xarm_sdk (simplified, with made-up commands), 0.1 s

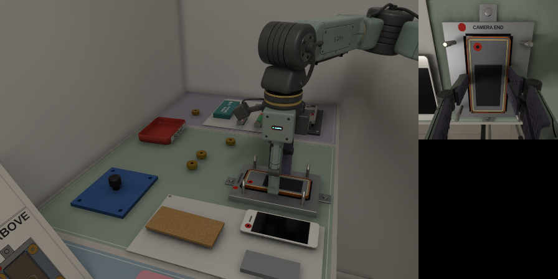R 681 6 855, 0 0 -100, -18 -98 0, 57. Camera 709 532 1204, 17 -87 -46, -98 -18 -3
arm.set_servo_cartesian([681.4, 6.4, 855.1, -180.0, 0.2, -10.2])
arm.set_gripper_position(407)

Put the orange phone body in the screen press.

arm.set_gripper_position(479)
